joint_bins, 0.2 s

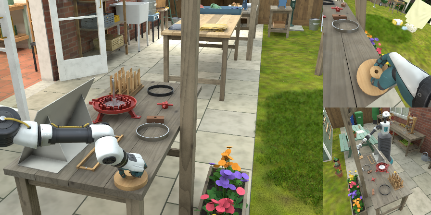R joints 22 55 39 82 -44 -13, 418 -688 794, 22 31 -93, 82 -58 0, 36, tips 16 23 123, 24 73 125, 6 74 123, -10 40 62, -21 39 56. Torso joints 359. Base. Camera -441 -1260 1509, 82 41 -40, 45 -89 -1

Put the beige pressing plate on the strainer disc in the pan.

128 128 128 128 128 128 55 128 129 128 128 126 128 128 126 128 128 128 127 128 128 127 128 128 128 128
